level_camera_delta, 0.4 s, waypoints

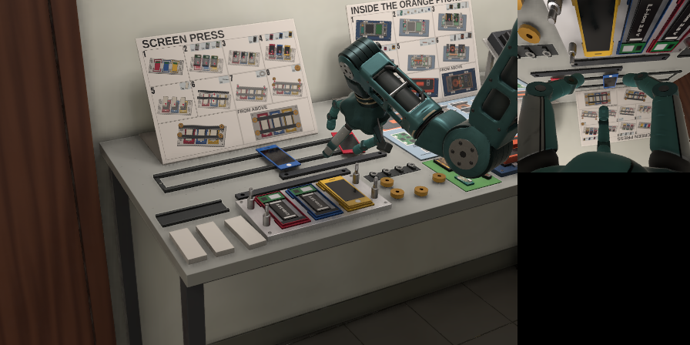R 173 612 1311, -34 82 46, -93 -38 -2, 67, tips 0 -42 152, 36 21 152, -36 21 152. Base. Camera 1596, 0 46 89, 100 -1 0

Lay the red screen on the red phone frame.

R501500500500500500501t500500500i500500500m500500500 B533499466
